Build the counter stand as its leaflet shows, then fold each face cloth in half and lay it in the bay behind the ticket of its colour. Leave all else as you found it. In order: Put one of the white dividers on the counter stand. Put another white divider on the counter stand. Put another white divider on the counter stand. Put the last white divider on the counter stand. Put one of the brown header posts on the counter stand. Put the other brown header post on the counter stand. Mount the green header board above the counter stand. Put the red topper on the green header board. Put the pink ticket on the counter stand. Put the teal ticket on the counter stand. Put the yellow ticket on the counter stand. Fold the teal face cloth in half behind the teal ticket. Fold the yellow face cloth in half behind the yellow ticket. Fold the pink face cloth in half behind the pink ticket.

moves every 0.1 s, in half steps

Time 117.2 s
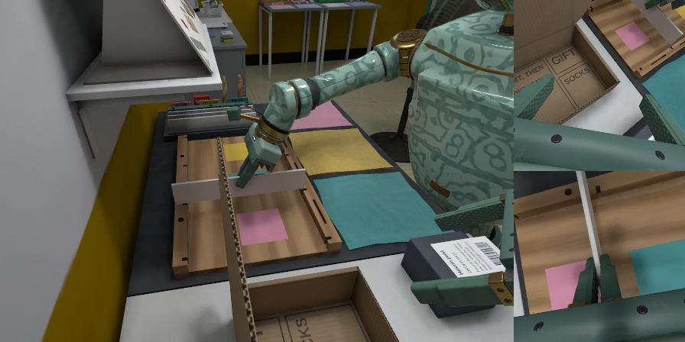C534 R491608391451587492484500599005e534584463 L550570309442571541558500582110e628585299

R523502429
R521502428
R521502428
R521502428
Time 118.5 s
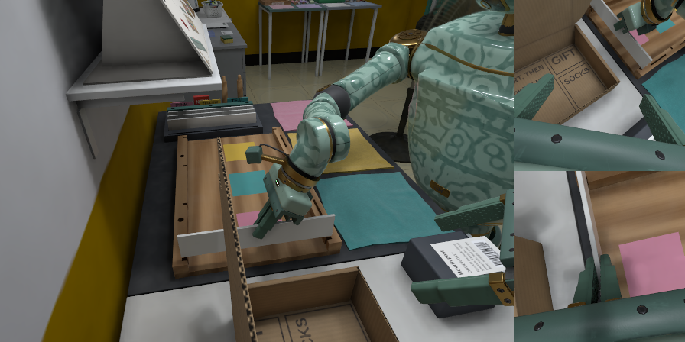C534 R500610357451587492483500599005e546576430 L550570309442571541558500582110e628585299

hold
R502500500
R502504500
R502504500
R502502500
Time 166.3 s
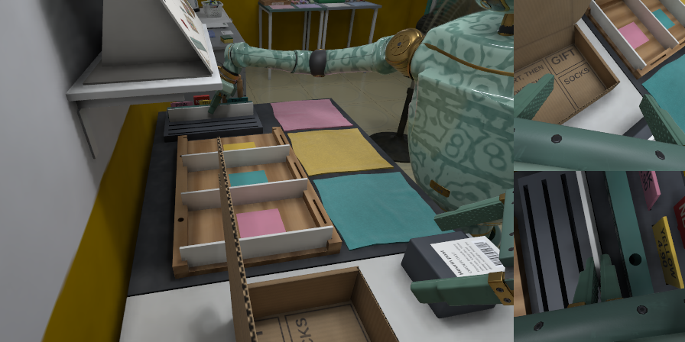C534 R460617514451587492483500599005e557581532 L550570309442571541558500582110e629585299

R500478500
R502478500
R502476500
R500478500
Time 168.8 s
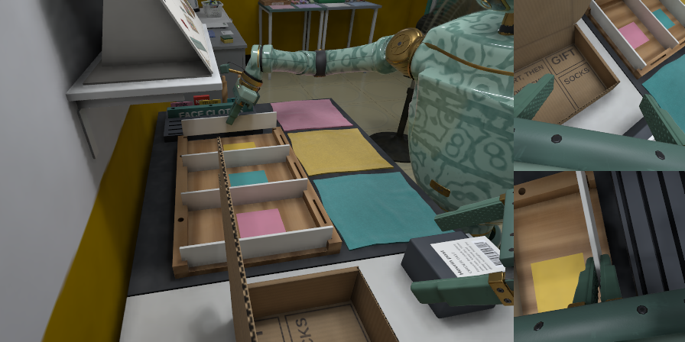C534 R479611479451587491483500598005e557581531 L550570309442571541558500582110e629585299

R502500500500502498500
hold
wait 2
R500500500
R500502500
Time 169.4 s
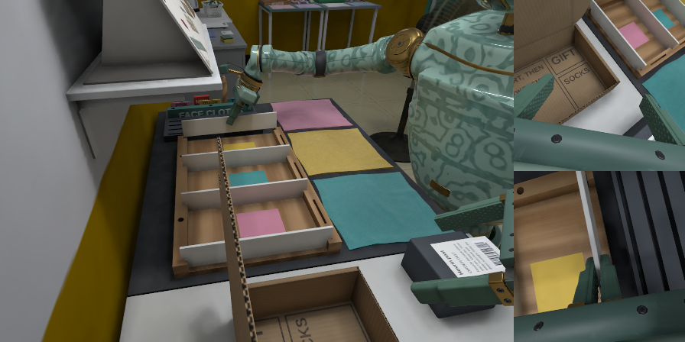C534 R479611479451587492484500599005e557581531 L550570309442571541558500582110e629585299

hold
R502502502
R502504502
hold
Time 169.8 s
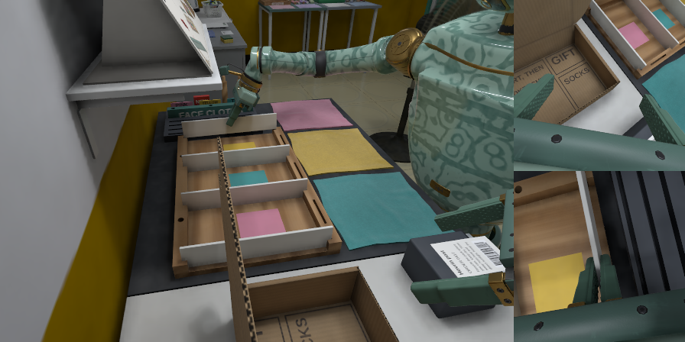C534 R479612479451587492483500599005e557581531 L550570309442571541558500582110e629585299

R500502500
R502504500
R502504500
R502504500
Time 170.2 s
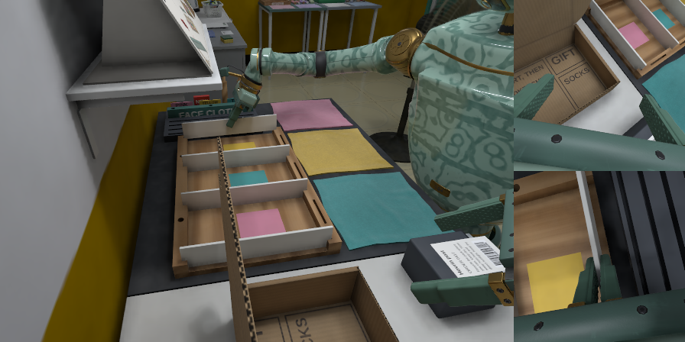C534 R479613479451587492484500599005e557582531 L550570309442571541558500582110e629585299

R500506500
R500508500
R502508500
R502506500
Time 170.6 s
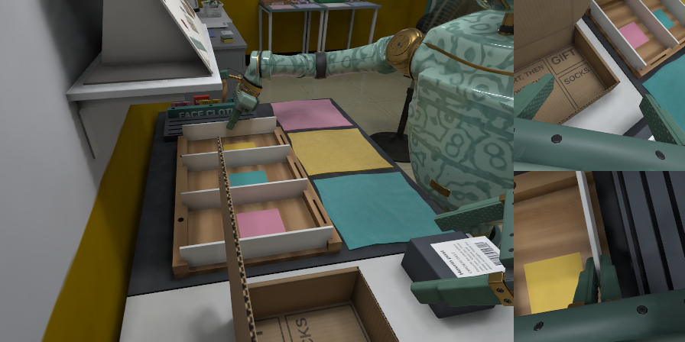C534 R478616479451587492484500599005e558582531 L550570309442571541558500582110e629585299

R502506500
R502508500
R502506500
R500504500
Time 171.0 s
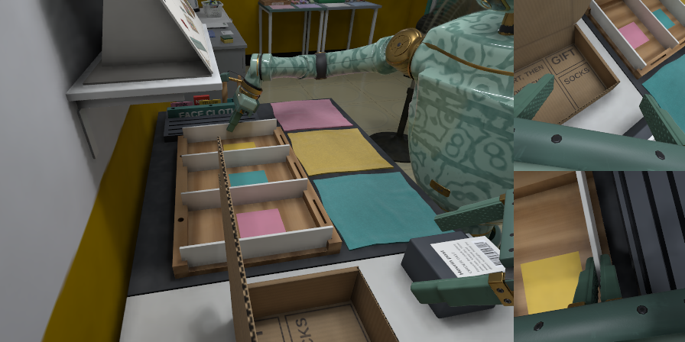C534 R479617479451587492484500599005e558583531 L550570309442571541558500582110e629585299

R500502500
R502502500
R502504500
hold
R502506500
R502508500
R502510500
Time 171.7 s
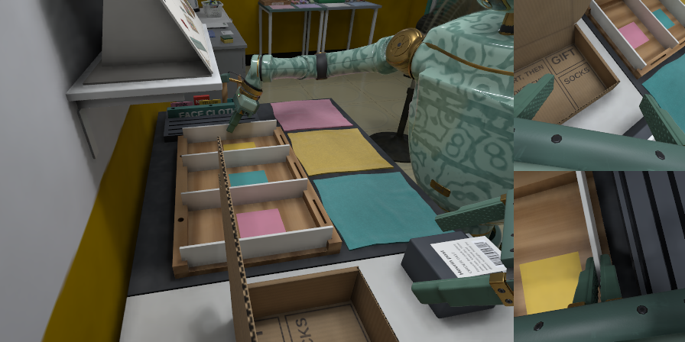C534 R479618479451587492484500599005e558583531 L550570309442571541558500582110e629585299

R500500500
hold
hold
hold
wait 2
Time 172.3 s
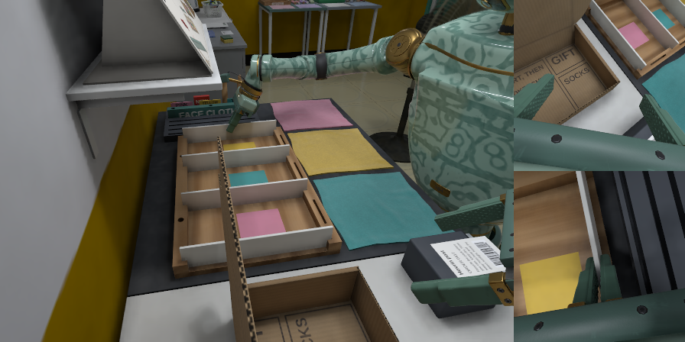C534 R478618479451587492484500599005e558583531 L550570309442571541558500582110e629585299

R502500500500500500515
hold
hold
hold
hold
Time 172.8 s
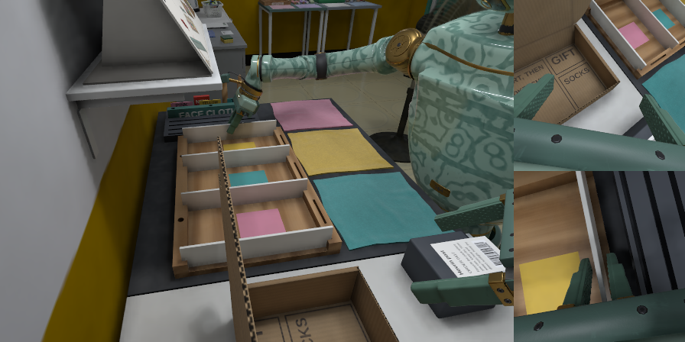C534 R479618479451587492484500599020e558583531 L550570309442571541558500582110e629585299

hold
R502484500
R504466501
R508452503
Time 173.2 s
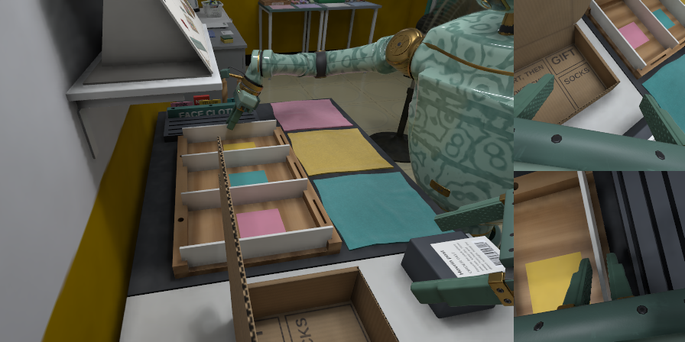C534 R479613479451587492484500599020e558582531 L550570309442571541558500582110e629585299

R511448506500500500503
R515454521499500504500
R521464538497500508500
R525472550497500508500
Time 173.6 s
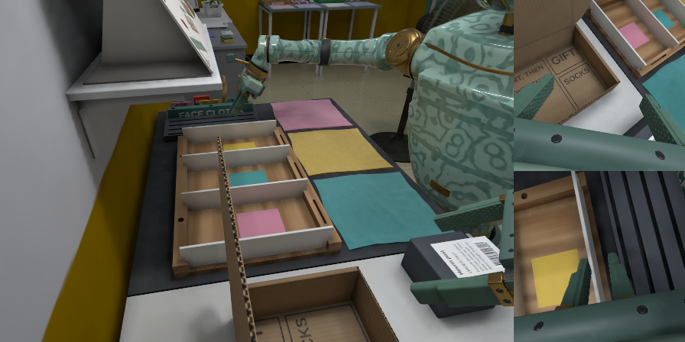C534 R483604485447585491484500599023e562573538 L550570309442571541558500582110e629585299

R526478555499498508500
R526482557499498508505e564324534
R526486565499498508500e563350512
R527490575497500510500e568394506
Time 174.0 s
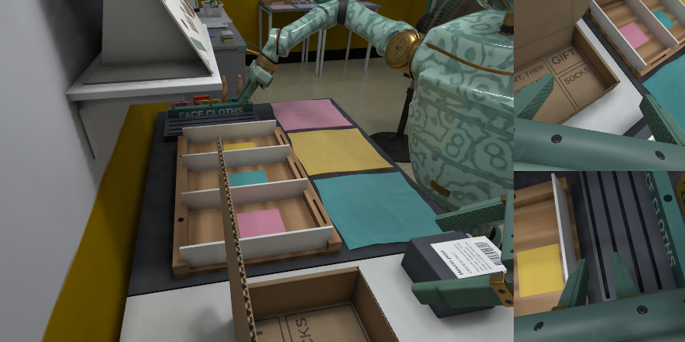C534 R488601498442581490483499598028e575541545 L550570309442570541558500582110e629585299

R529494575497500510500
R529496575496500512505
R529498573498500512500
R527498573498500510500
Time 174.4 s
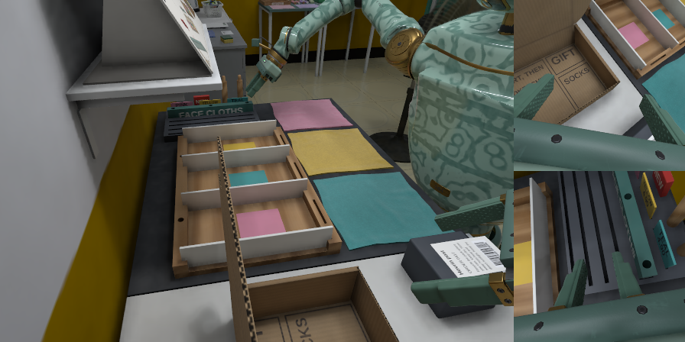C534 R495600515435575488482500598033e589528546 L550570309442571541558500582110e629585299

R523496572498500510500
R517496571498500512505
R511498571498500512500e532498505
R502498569498502510500e530524515
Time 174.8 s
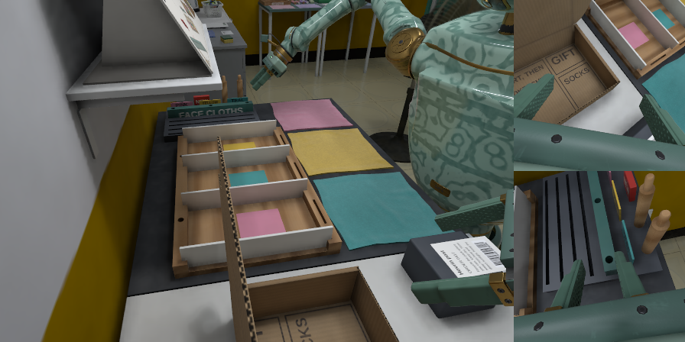C534 R498599530429569487483500598038e598524546 L550570309442571541558500582110e629585299

R491498569499502506500
R486502565499500504500
R483506560
R484508554
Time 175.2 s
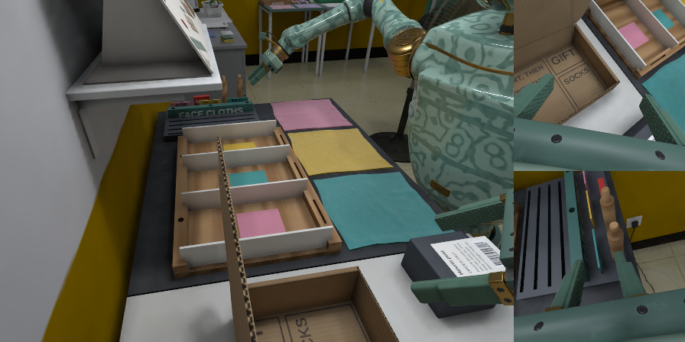C534 R495600545427567487483501599038e603537551 L550570309442571541558500582110e629585299

R485508542
R490504527
hold
hold
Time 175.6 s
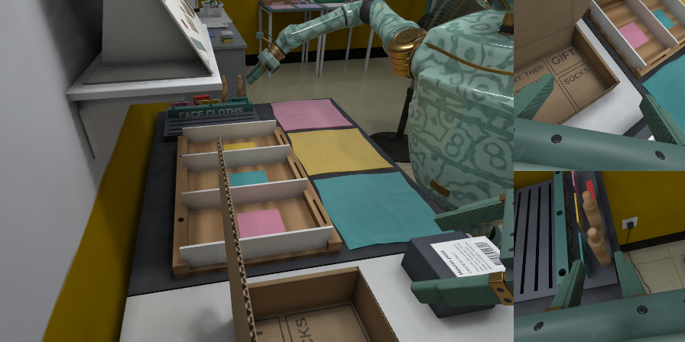C534 R493601549427567487483500599038e602542552 L550570309442571541558500582110e629585299

hold
R496504499
R488510498
R480516497
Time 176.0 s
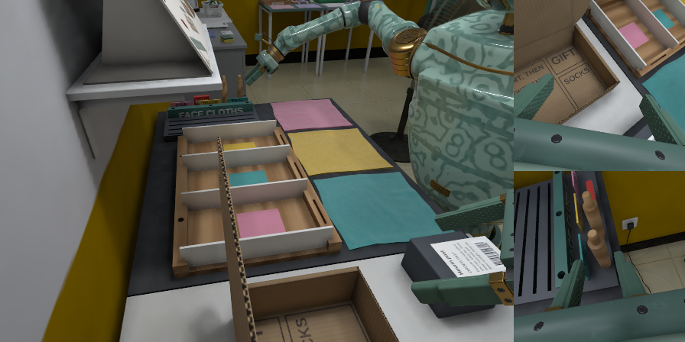C534 R491603549427567487483500599038e600542552 L550570309442571541558500582110e629585299

R476522496
R474526496
R472526496
R472524496
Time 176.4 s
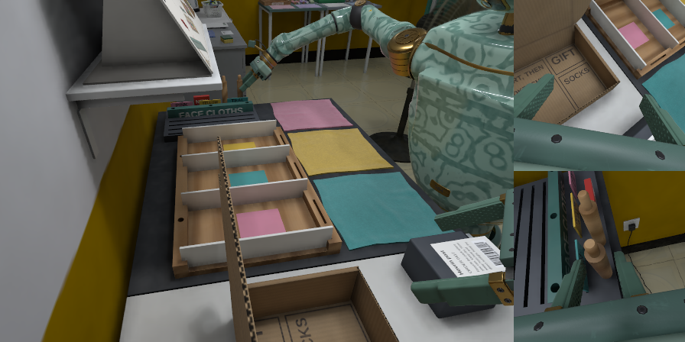C534 R485609548427567487483500599038e594546552 L550570309442571541558500582110e629585299

R474522496
R480518497
R486512496
R494504499
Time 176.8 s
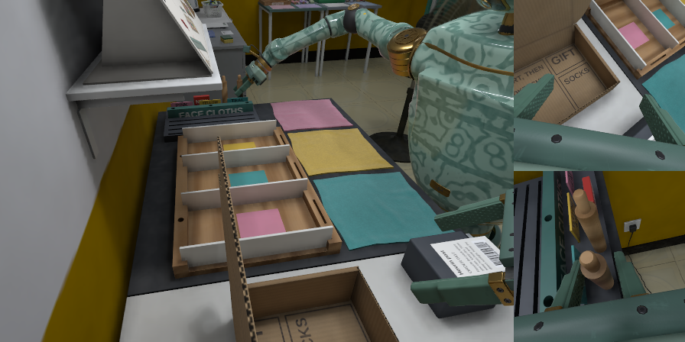C534 R481612547427567487483500599038e588549551 L550570309442571541558500582110e629585299

hold
hold
R500498500502498500462
hold
hold
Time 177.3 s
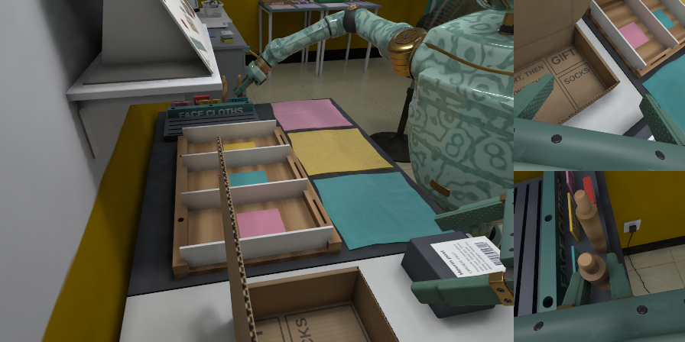C534 R481612547427567487482499598021e588549551 L550570309442571541558500582110e629585299

R502500500
hold
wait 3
R500496500
R500492500
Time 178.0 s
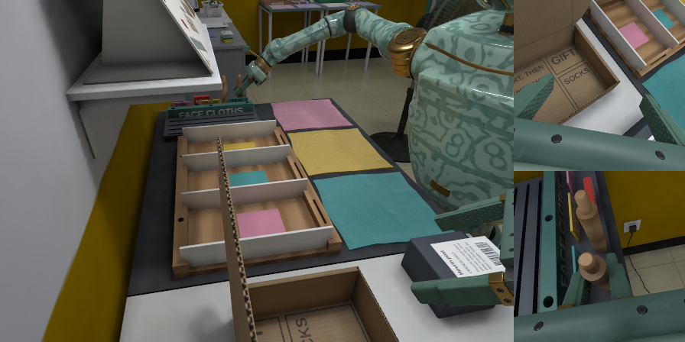C534 R481612547427567487482499598021e588549551 L550570309442571541558500582110e629585299

R502486500
R502482500
R500480500
R500478500
